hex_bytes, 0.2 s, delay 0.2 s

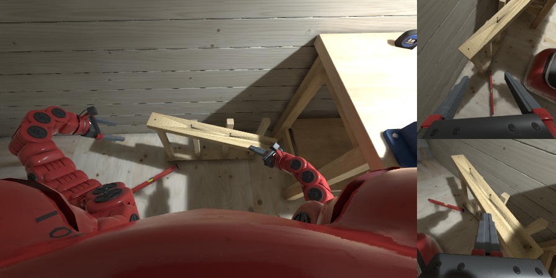R 198 764 350, -54 59 60, 73 -3 69, 0. L -393 693 398, 45 83 31, 55 1 -83, 80. Camera 1407, 0 89 46, 100 0 0

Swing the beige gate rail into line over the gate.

72B7E88D973270B902FBA61F80D7A97D98467FF000
